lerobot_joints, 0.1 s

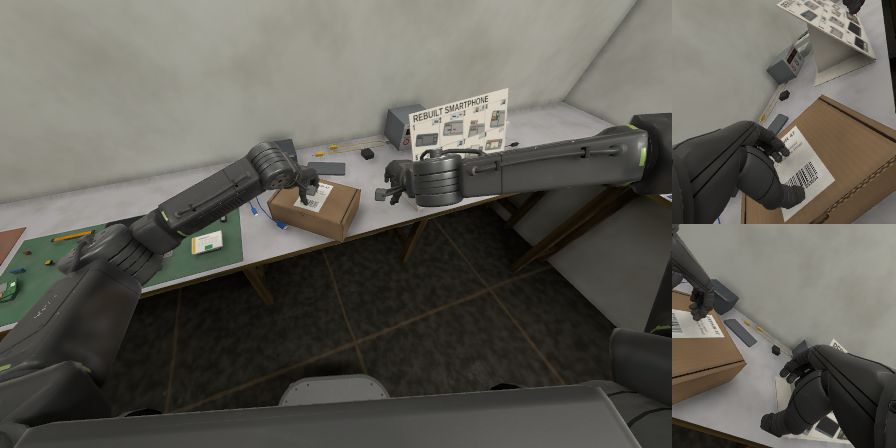R joints 118 48 -126 129 39 -64 99, 522 -159 173, 26 0 -97, 97 0 26, 49, tips 13 9 105, 17 71 105, 4 71 105, -10 72 102, -23 73 92. L joints 64 30 -66 99 44 -70 38, 584 42 108, 7 -3 -100, -90 42 -8, 40, tips 13 -13 105, 17 -65 106, 3 -66 106, -11 -66 102, -23 -68 92. Torso joints 675. Base. Camera 130 -5 539, 63 -4 -78, -6 -100 0
{"right_j1.pos": 118.3, "right_j2.pos": 48.1, "right_j3.pos": -125.6, "right_j4.pos": 128.5, "right_j5.pos": 39.2, "right_j6.pos": -63.9, "right_j7.pos": 98.5, "right_grip.pos": 61, "right_thumb_x.pos": 12.6, "right_thumb_y.pos": 8.7, "right_thumb_z.pos": 104.8, "right_index_x.pos": 17.5, "right_index_y.pos": 70.6, "right_index_z.pos": 105.4, "right_middle_x.pos": 3.7, "right_middle_y.pos": 70.7, "right_middle_z.pos": 105.4, "right_ring_x.pos": -10.1, "right_ring_y.pos": 71.7, "right_ring_z.pos": 102.4, "right_little_x.pos": -22.8, "right_little_y.pos": 72.7, "right_little_z.pos": 91.6, "left_j1.pos": 63.8, "left_j2.pos": 29.6, "left_j3.pos": -65.6, "left_j4.pos": 98.6, "left_j5.pos": 43.6, "left_j6.pos": -69.6, "left_j7.pos": 38.2, "left_grip.pos": 50, "left_thumb_x.pos": 12.6, "left_thumb_y.pos": -13.0, "left_thumb_z.pos": 104.6, "left_index_x.pos": 17.3, "left_index_y.pos": -65.2, "left_index_z.pos": 105.7, "left_middle_x.pos": 3.0, "left_middle_y.pos": -66.0, "left_middle_z.pos": 105.7, "left_ring_x.pos": -10.7, "left_ring_y.pos": -66.0, "left_ring_z.pos": 102.5, "left_little_x.pos": -22.7, "left_little_y.pos": -67.6, "left_little_z.pos": 91.8, "t1.pos": 674.5, "forward.pos": 0.0, "left.pos": 0.0, "turn_left.pos": 0.0}

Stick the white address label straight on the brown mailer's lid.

{"right_j1.pos": 118.3, "right_j2.pos": 48.1, "right_j3.pos": -125.6, "right_j4.pos": 128.6, "right_j5.pos": 39.1, "right_j6.pos": -63.9, "right_j7.pos": 98.6, "right_grip.pos": 62, "right_thumb_x.pos": 12.7, "right_thumb_y.pos": 8.4, "right_thumb_z.pos": 104.8, "right_index_x.pos": 17.4, "right_index_y.pos": 71.1, "right_index_z.pos": 105.5, "right_middle_x.pos": 3.7, "right_middle_y.pos": 70.5, "right_middle_z.pos": 105.3, "right_ring_x.pos": -10.1, "right_ring_y.pos": 71.7, "right_ring_z.pos": 102.5, "right_little_x.pos": -22.9, "right_little_y.pos": 72.5, "right_little_z.pos": 91.7, "left_j1.pos": 65.6, "left_j2.pos": 27.4, "left_j3.pos": -67.0, "left_j4.pos": 93.5, "left_j5.pos": 47.4, "left_j6.pos": -70.8, "left_j7.pos": 35.9, "left_grip.pos": 50, "left_thumb_x.pos": 12.8, "left_thumb_y.pos": -12.8, "left_thumb_z.pos": 104.6, "left_index_x.pos": 17.2, "left_index_y.pos": -65.3, "left_index_z.pos": 105.7, "left_middle_x.pos": 3.0, "left_middle_y.pos": -66.1, "left_middle_z.pos": 105.7, "left_ring_x.pos": -10.6, "left_ring_y.pos": -66.1, "left_ring_z.pos": 102.4, "left_little_x.pos": -22.8, "left_little_y.pos": -67.8, "left_little_z.pos": 91.8, "t1.pos": 674.7, "forward.pos": 0.1, "left.pos": 0.0, "turn_left.pos": 0.0}
